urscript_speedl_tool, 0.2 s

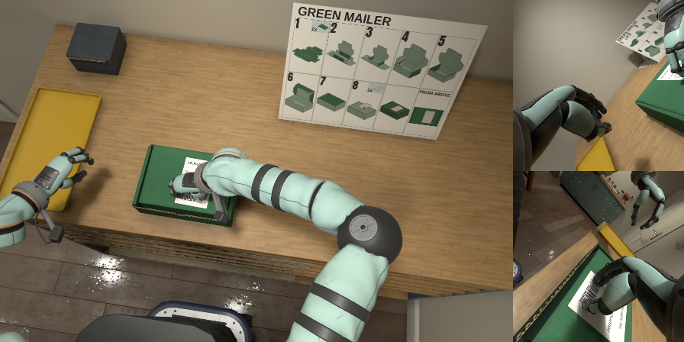R -146 869 261, 0 100 0, -98 0 20, 35, tips 13 16 104, 18 64 106, 3 63 105. L -359 779 295, 19 88 43, -36 47 -81, 15, tips 13 -25 104, 20 -53 105, 6 -53 106. Base. Camera 950, 0 94 35, 100 0 0

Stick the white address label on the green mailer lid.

speedl(in_tool([-0.020, 0.002, -0.042, 0.00, 0.00, 0.00]), a=5) # right
rq_move(140) # right
set_thumb([0.000, 0.000, 0.000]) # right
set_index([0.000, 0.000, 0.000]) # right
set_middle([0.000, 0.000, 0.000]) # right
speedl(in_tool([-0.001, -0.001, 0.002, 0.00, 0.00, 0.00]), a=5) # left
rq_move(208) # left
set_thumb([0.000, 0.000, 0.000]) # left
set_index([0.000, 0.000, 0.000]) # left
set_middle([0.000, 0.000, 0.000]) # left
set_base([0.000, 0.000, 0.00])
